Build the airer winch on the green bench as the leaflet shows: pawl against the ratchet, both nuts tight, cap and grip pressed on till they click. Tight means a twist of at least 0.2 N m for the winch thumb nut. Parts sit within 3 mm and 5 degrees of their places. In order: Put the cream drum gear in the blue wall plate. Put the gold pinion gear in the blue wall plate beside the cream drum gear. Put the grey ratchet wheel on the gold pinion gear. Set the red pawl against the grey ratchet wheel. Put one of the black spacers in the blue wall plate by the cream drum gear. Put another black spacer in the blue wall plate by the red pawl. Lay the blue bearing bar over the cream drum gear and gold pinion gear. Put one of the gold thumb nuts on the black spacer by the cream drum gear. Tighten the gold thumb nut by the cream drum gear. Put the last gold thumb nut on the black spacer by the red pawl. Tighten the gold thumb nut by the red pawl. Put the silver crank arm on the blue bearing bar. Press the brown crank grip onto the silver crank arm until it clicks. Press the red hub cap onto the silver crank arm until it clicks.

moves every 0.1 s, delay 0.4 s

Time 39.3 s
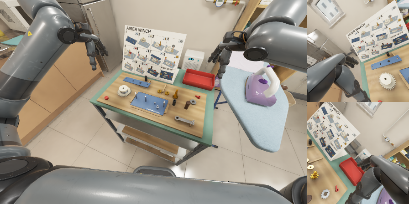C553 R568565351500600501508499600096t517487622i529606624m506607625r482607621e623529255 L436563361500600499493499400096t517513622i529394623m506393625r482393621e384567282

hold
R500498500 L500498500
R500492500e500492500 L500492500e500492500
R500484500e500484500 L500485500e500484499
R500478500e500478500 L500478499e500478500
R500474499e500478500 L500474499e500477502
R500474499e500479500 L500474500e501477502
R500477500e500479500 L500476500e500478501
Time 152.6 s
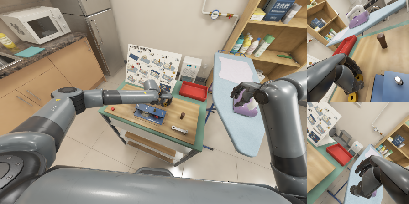C552 R598596329499600501525500597038t517519624i526574625m506574625r487540567e604605236 L519647361499600500410499457018t517472623i525437625m506437625r487460562e422575310

L499491500500499500500r500499498
L499481500500495500500
L497474499500489500500
L491469497500479500500t501484496r500499499
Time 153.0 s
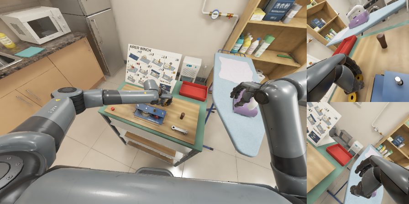C552 R598596329499600501525500597038t517519624i526574625m506574625r487540567e604605236 L518647361499600500410499457018t517472623i525438625m506437625r487460559e421575310

L481469496500470500500e480499492
L468475494500463500500
L457483492500460500500
L451491491500459500500
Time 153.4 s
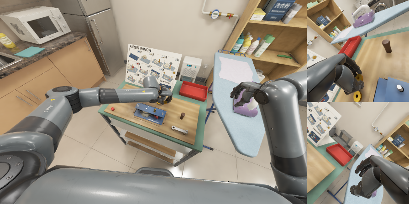C553 R598596329499600501525500597038t517519624i526574625m506574625r487540567e604605236 L517638361499600500416499446018t517472623i525438625m506437625r487459557e419574309

L450497490500459500500
L451501490500460501500e484506484
L453501491500461501500e488505487
L459501492499466501500e491505490
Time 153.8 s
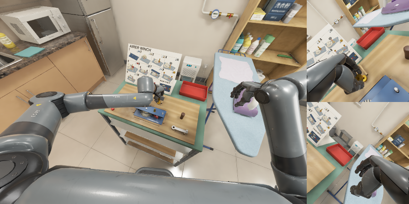C553 R599595329499600501525500597038t517519624i526574625m506574625r487540567e605605236 L502628358500600500456500410018t517472623i525438625m506437625r487458557e409575304

L465503493499471501500e494506492
L473504495499478501500
L481504496499484501500
L490503498499491501500
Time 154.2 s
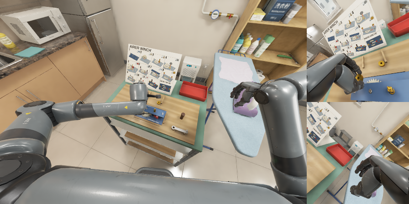C552 R599596329499600501525500597038t517519624i526574625m506574625r487540567e604605236 L482628354500600501513501401018t517472623i525438625m506437625r487458557e401578296

L497502499500497501500
hold
hold
L501503500
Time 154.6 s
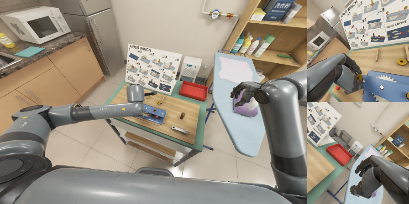C553 R599595329499600501525500597038t517519624i526574625m506574625r487540567e605605236 L472629352500600500541500409018t517472623i525438625m506437625r487458557e399580293

L503507501499501501500
L502508501
L501507501500500500500
L500505500
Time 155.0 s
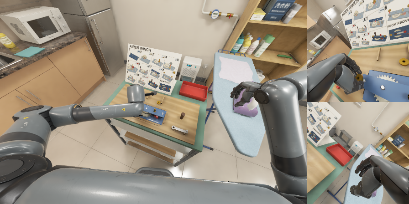C553 R598595329499600501525500597038t517519624i526574625m506574625r487540567e605605236 L471630351499600500543501410018t517472623i525438625m506437625r487458557e399581293

L500503499
hold
hold
L500500500
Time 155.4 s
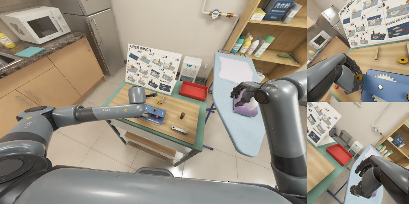C553 R598595329499600501525500597038t517519624i526574625m506574625r487540567e604605236 L472632352498600500542500409018t517472623i525438625m506437625r487458557e400582293

hold
hold
L500502500
L500503500
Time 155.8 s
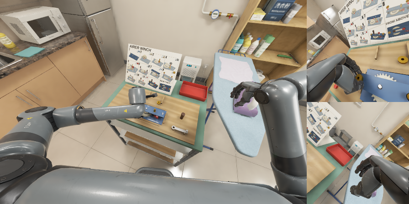C553 R599595329499600501525500597038t517519624i526574625m506574625r487540567e605605236 L472633352498600500543500410018t517472623i525438625m506437625r487458557e400583293

L500503499
L500502499
L500501500i499508498m500509496r500499499
hold
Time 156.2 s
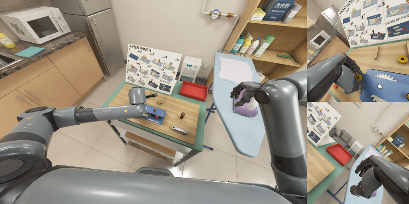C552 R599595329499600501525500597038t517519624i526574625m506574625r487540567e605605236 L472634352498600500543500410018t517472623i525438625m506437625r487458557e400583293

hold
L501501499500523500500
L502501499499546500500e468470485
L502501498499555500500
L501501497499555499500
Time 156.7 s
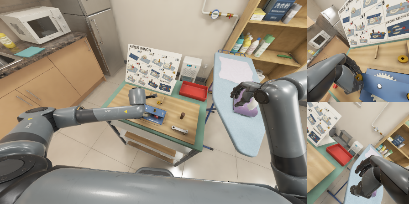C552 R599595329499600501525500597038t517519624i526574625m506574625r487540567e605605236 L472634352498600500543501410018t517472623i525438625m506437624r486457556e400583293

L502502497499554499500
L502502497499551499500e490462500
L501501497500534499500
L501501498500514499500
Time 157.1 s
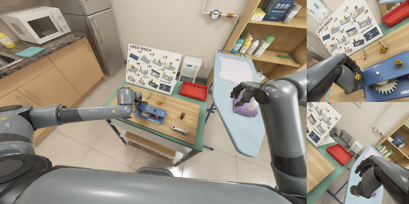C552 R599595329499600501525499597038t517519624i526574625m506574625r487540567e605605236 L472635352497600499490499400018t516472623i525438625m506437624r486457556e391573288

hold
hold
L501502498499513499500
L500502498499526499500t503484496e507471514
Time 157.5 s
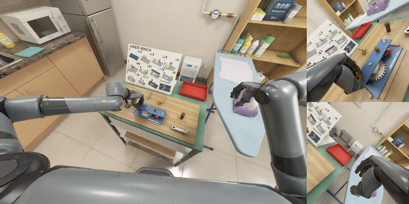C553 R599595329499600501525500597038t517519624i526574625m506574625r487540567e605605236 L472634351498600500429499430018t516472624i525438625m506437624r486457556e385559286

L499502499500530500500e511464519
L498502500500530501500
L498503500499530501500
L498503499499531500500
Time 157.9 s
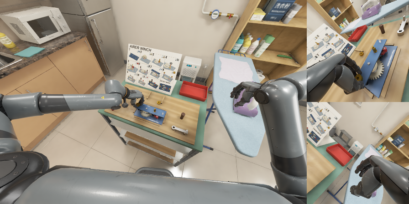C552 R599595329500600501525499597038t517519624i526574625m506574625r487540567e605605236 L473634351499600500420499441018t516472623i525439625m506437624r486457556e386557287

L498503499499534500500
L498503500499542501500
L498503500499550501500
L498503500498553501500e534516527
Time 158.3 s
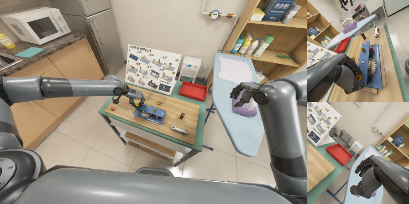C552 R598596329499600501525499597038t517519624i526574625m506574625r487540567e604605236 L472635351498600501402499481018t518472624i525438625m506438624r486457556e390548294

L498503500498554501500
L497503500499554501500
L497503500499554501500e540507521
L497503500499554502500
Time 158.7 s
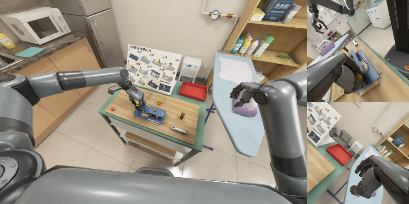C552 R598596329499600501525499597038t517519624i526574625m506574625r487540567e604605236 L472635351499600502411499545018t518472624i525438625m506438624r486457556e397554301

L497503501499554502500t500484495m500508497
L498502501500554502500e530500511
L498502501500549502500
L498502501500529502500
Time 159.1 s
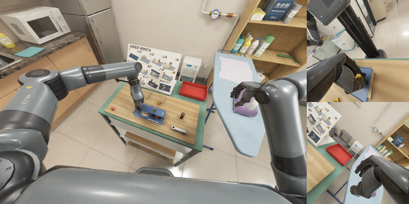C552 R598595329499600501525499597038t517519624i526574625m506574625r487540567e604605236 L472634351501600501470499595018t518472624i525438625m506438624r486457556e413558311

L498502500500511501500
hold
hold
L500501500t500488497i500504498m500505498
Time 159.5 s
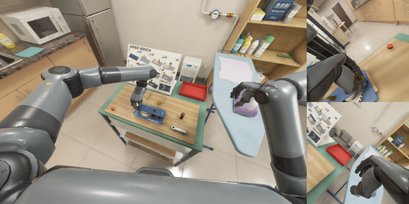C552 R598596329499600501525500597038t517519624i526574625m506574625r487540567e604605236 L471635351500600500540500592018t517473623i525438625m506438624r486457556e425558316

L501500500500499500500t500496500i500501500m500501500
L501500500500498500500t500501500i500499500m500499500
L501500500500495500500t500501500i500499500m500499500
L501499500500486500500t500502500i500498500m500498500
L500498501500476500500t500502500i500498500m500498500e491498497
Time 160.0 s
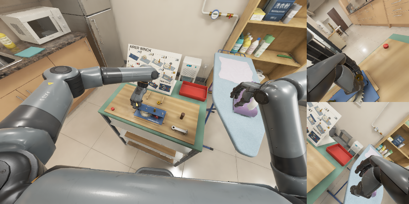C552 R598596329499600501525500597038t517519624i526574625m506574625r487540567e604605236 L471635351500600500544500590018t517473623i525438625m506438624r486457556e426558316

L499497501500463500500t500504500i500497500m500496500
L500496501501452500500t500503500i500497500m500497500
L499498500500446500500t500500499e467497487
L499499499500445499500t500499500
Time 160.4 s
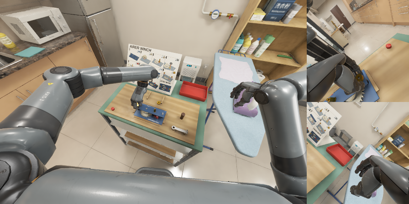C552 R599596329499600501525500597038t517519624i526574625m506574625r487540567e604605236 L472634351500600500535500594023t517475624i525436625m506436624r486457556e426559316

L499500499500445499500t500498500i500498500m500499500r500501503
L499500500500445499500r500501505e458490475
L499500500500445499500m500499500r500501505
L500499499500446499500m500499500r500501505
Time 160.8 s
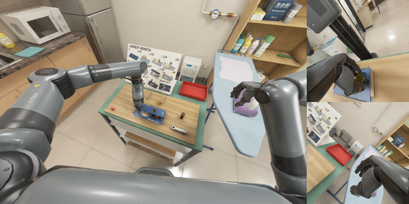C553 R598595329499600501525500597038t517519624i526574625m506574625r487540567e605605236 L472633351499600500471499596029t517478624i525432625m506432624r486457556e416557313

L500499498501452499500r500501505e471480475
L500499499501458499500r500501505e482475482
L500500499501462499500
L500501499500466499500
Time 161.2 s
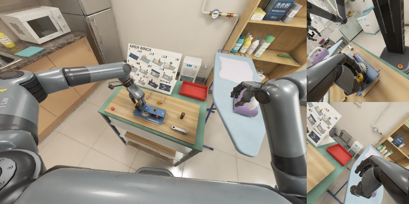C553 R599595329499600501525500597038t517519624i526574625m506574625r487540567e605605236 L472633352499600500410499544029t517476624i526431625m506432624r487458560e400553303

L502501498500471499500e488500487
L502501497501472499500e486521484
Re501501501 L502502497501469499500e486535481
L501503499500463499500e489544481
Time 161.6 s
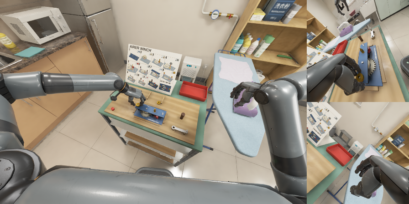C552 R599596329499600501525500597038t517519624i526574625m506574625r487540567e605605236 L471634352499600500402499479029t517476624i526431625m506431624r487459566e391545295

L501501501501460500500
L501501501502472500500
hold
L500500500
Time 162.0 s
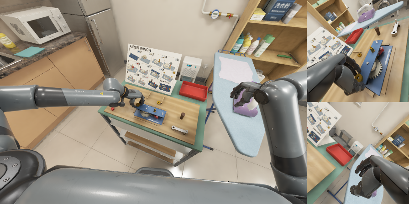C553 R599596329499600500525500597038t517519624i526574625m506574625r487540567e605605236 L472634351500600499421499438029t517476624i526431625m506431624r487459566e386552288

L499500500500500500500
Lt500498500i500504499m500502500
L500500500500501501500t500495500i499507499m500504500
Lm500504500
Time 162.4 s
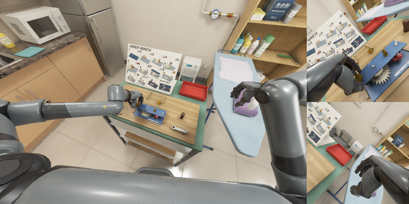C552 R598595329499600501525500597038t517519624i526574625m506574625r487540567e605605236 L472634351500600500451500413029t517476624i526431625m506431624r487459566e385563285

L500500500500502501500t500495500m500505500
L499501499500502501500t499500500i500499500m500502500
L499501499500502500500t500495498i500502499m500502499r500500499
L499500499500504500500t501489497i500506499m500504498r500500497
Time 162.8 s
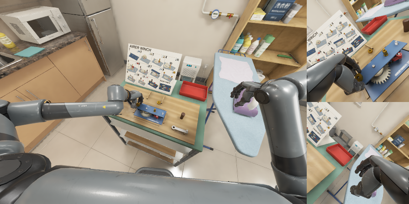C552 R599595329499600501525500597038t517519624i526574625m506574625r487540567e605605236 L472634351500600500451500413025t517474624i525434624m506433624r487459566e385563285

L499500500500510500500t501487496i499507498m500505497
L500500500500517500500t500491498m500505498r500500497
L500500500500525501500r500500497
L499501500500531501500i500505499m500504499
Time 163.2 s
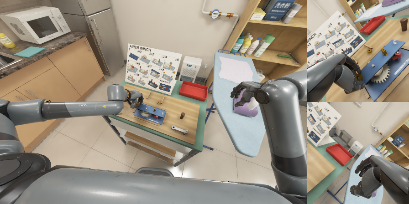C553 R598595329499600501525500597038t517519624i526574625m506574625r487540567e605605236 L472634351499600500448500414021t517472624i525435624m506435625r487459566e385562285

L499501500499532500500t501490498i500506499m500505499r500500497
L498501501499532500500t501488496i499507498
L498501501500532501500t501487496i499508498m500506498r500500497
L498501501500532501500e513495516
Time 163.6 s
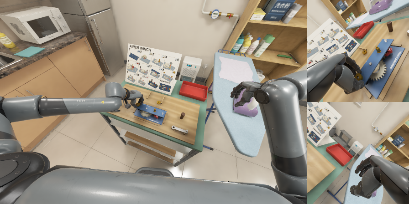C552 R599595329499600501525500597038t517519624i526574625m506574625r487540567e605605236 L472635351498600500429499430019t517471623i525436624m506435624r487459562e385557286

L498501502499535501500r500499498
L499501502499544501500
L499501501498551501500e529519526
L500501501498554501500r500499499
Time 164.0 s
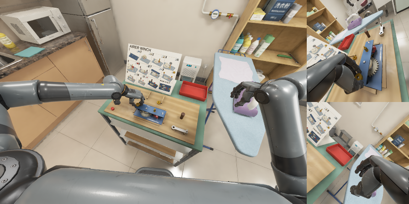C552 R598595329499600501525499597038t517519624i526574625m506574625r487540567e604605236 L471634351499600501404499470018t517470623i525436624m506435624r487459559e388549292

L500501501499556501500
L500501501499556501500e543510526
L500501500499555502500
L500500500499555502500
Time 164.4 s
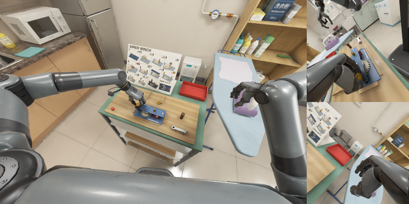C552 R599596329500600501525499597038t517519624i526574625m506574625r487540567e605605236 L472635351499600501405499532018t517470623i525435625m506435624r487458557e397554301

L500500500499556502500e537500515
L500500500500556502500
L500500499500548502500
L500500499500528502500
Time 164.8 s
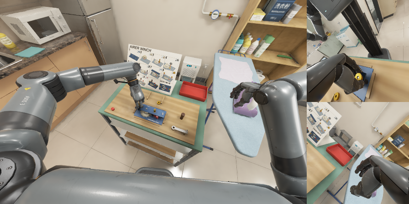C552 R598596329500600501525500597038t517519624i526574625m506574625r487540567e604605236 L472635351500600501459499591018t517471623i525436625m506435624r486458557e414559311

hold
L500500499500502501500
hold
hold
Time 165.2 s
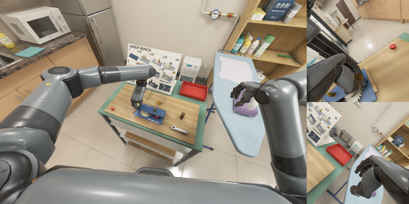C553 R598596329499600501525500597038t517519624i526574625m506574625r487540567e604605236 L472635351500600500535500594019t517471623i525436625m506436624r486458557e425558316

L500499499501500499500t501491498i500505499m500503499
Lt500498500i500501500m500501500
L499499499501498499500t500501500i500499500m500499500
L500499499501494500500t500501500i500498500m500498500
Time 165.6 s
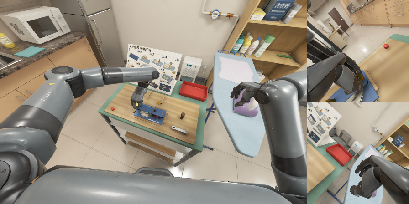C553 R599595329499600501525500597038t517519624i526574625m506574625r487540567e605605236 L472635351499600500543500590019t517471623i525436624m506436624r486458557e427559316

L500498499501486500500t500501500i500498500m500498500e495497499
L500497500500477499500t500501500i500497500m500497500
L499496500500464499500
L499497500500452499500e475499491
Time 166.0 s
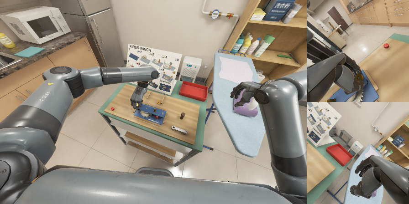C553 R599595329499600501525500597038t517519624i526574625m506574625r487540567e605605236 L472634351500600501542499591021t517473623i525436625m506435624r486458557e426558316

L499499500500446499500i500498500r500500501
L499500500500445498500m500499500r500501504
L499500499500446498500t500501500r500501505e459494478
L499499499500446498500r500501505
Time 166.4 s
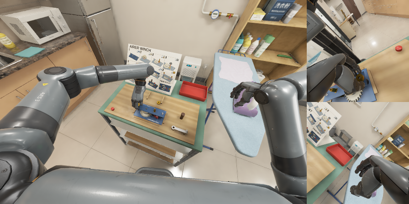C553 R598596329499600501525500597038t517519624i526574625m506574625r487540567e604605236 L472634351500600502517498598025t517475624i525433625m506433624r486458557e422558315

L500500499500445498500r500501505e461487473
L500500499500446498500r500501505
L500500499500453498500
L500499500501459498500m500499500e483478483
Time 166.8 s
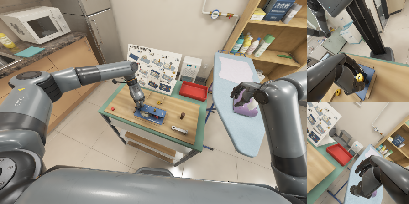C553 R599596329499600501525500597038t517519624i526574625m506574625r487540567e605605236 L472633351499600502435498576027t517475623i526431625m506431624r487459560e407557308

L500500499501462499500
L500500499501466499500
L502502497500471498500e489505487
Re500499500 L502501498500472498500e487521484
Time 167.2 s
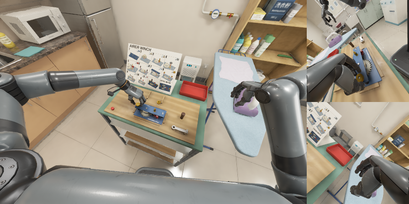C553 R599595329499600501525500597038t517519624i526574625m506574625r487540567e605605237 L472632351499600501401499516028t517475623i526431625m506431624r487460565e393550297

L501502498500470499500e487535481
L501502499501464499500
L501503500501459499500
L501501501502470499500
